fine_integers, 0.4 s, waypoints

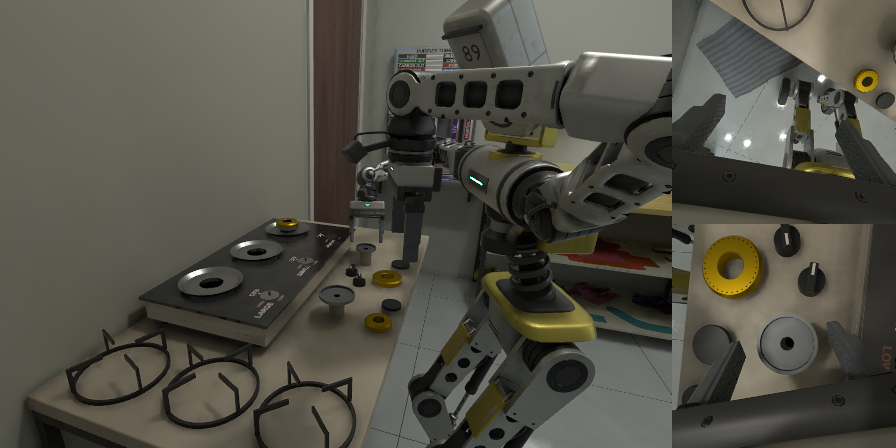R 319 -328 89, 0 47 -88, 100 -1 0, 82. L 308 260 316, 0 0 -100, 0 -100 0, 110. Base. Camera 407 796 517, 1 -95 -32, -100 -2 2
31938,-32845,8945,-19577,-19354,-4920,8203,30822,25996,31551,31407,9,-9,11000,0,0,0

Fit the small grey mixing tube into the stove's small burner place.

31963,-32939,6503,-19585,-19354,-4914,8203,30820,26006,31548,31406,10,-8,11000,-14,0,-1
